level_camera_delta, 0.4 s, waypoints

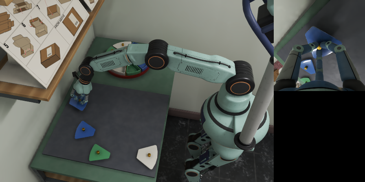R -313 1112 873, -31 95 -6, 93 32 17, 9, tips 0 -12 146, 10 6 146, -13 7 146. Base. Camera 1177, 0 77 64, 100 0 0

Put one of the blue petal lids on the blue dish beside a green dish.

R607474597500511499491t500515492i484491489m519489489 B500500500
